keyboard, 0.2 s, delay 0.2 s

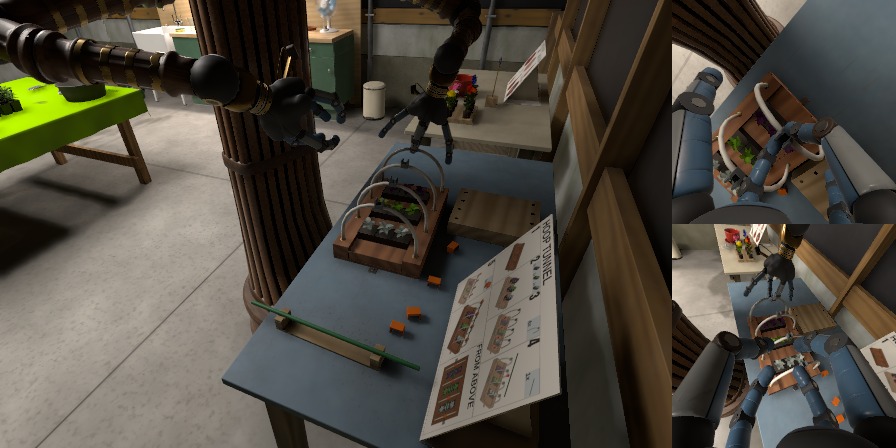R -29 313 813, 66 53 53, 28 49 -83, 45, tips 0 -32 179, 32 0 179, 0 33 179, -33 0 179. L 238 509 1124, -23 97 11, 41 -1 91, 9, tips 0 15 178, 116 0 177, 0 -14 178, -115 0 177. Base. Camera 1510, -2 58 81, 100 4 0

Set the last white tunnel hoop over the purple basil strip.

R> x1 L> x9 thumb 0 24 15 middle -2 -34 24
